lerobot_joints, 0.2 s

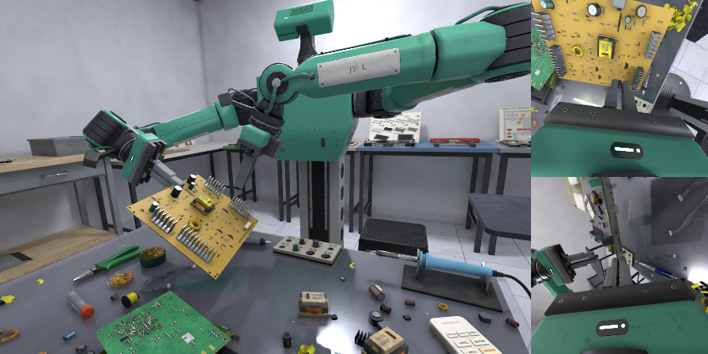R joints 65 48 -63 95 120 -71 28, 593 -142 202, -14 79 -60, 9 -59 -80, 2. L joints 99 31 -98 109 97 -58 -3, 544 -4 208, 8 -44 -89, -98 -18 0, 8. Torso joints 562. Base. Camera 1018 289 333, -88 -43 -21, -43 90 -5
{"right_j1.pos": 65.5, "right_j2.pos": 47.8, "right_j3.pos": -62.7, "right_j4.pos": 94.7, "right_j5.pos": 119.9, "right_j6.pos": -71.4, "right_j7.pos": 28.5, "right_grip.pos": 2, "left_j1.pos": 98.6, "left_j2.pos": 31.4, "left_j3.pos": -98.1, "left_j4.pos": 108.9, "left_j5.pos": 97.3, "left_j6.pos": -57.7, "left_j7.pos": -3.3, "left_grip.pos": 8, "t1.pos": 562.0, "forward.pos": 0.0, "left.pos": 0.0, "turn_left.pos": 0.0}

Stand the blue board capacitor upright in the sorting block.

{"right_j1.pos": 65.2, "right_j2.pos": 47.8, "right_j3.pos": -62.5, "right_j4.pos": 94.7, "right_j5.pos": 120.3, "right_j6.pos": -71.2, "right_j7.pos": 28.1, "right_grip.pos": 0, "left_j1.pos": 99.1, "left_j2.pos": 33.3, "left_j3.pos": -101.7, "left_j4.pos": 115.8, "left_j5.pos": 93.4, "left_j6.pos": -57.7, "left_j7.pos": 2.3, "left_grip.pos": 0, "t1.pos": 562.6, "forward.pos": -0.1, "left.pos": 0.1, "turn_left.pos": 0.0}
